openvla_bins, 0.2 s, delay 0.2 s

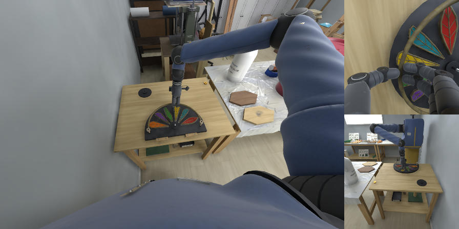R 22 -81 874, -5 66 75, 2 75 -66, 6, tips 0 -16 158, 15 13 161, -15 12 161. Base. Head -4 54. Camera 722, 0 -59 -81

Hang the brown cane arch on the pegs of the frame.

128 128 128 128 128 128 0 128 128 128 128 128 128 128 128 128 128 128 128 128 128
